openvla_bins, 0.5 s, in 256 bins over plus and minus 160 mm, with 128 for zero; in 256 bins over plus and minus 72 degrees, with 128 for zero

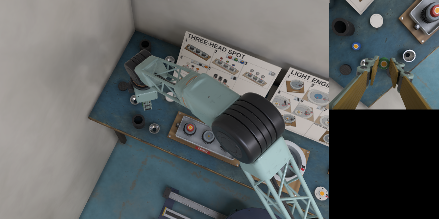R -80 -32 1362, -1 33 94, 23 92 -32, 30. Base. Camera 1412, 1 -32 -95

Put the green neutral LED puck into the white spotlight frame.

214 166 114 128 127 127 1 128 128 128
